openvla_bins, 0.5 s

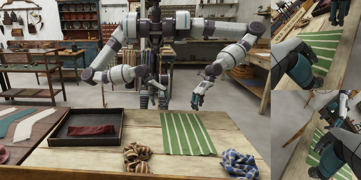R 162 91 1228, -1 99 11, 98 3 -19, 50, tips 22 22 153, 30 93 154, 6 93 154. L 411 103 1191, 2 94 35, 72 -26 64, 50, tips 22 -23 153, 30 -93 154, 6 -93 155. Base. Camera 1402, -2 -93 -36

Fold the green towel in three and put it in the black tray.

128 133 104 142 159 134 138 128 123 128 128 133 128 128 133 128 125 132 104 128 114 123 139 128 133 128 128 122 128 128 122 128 128 128 128
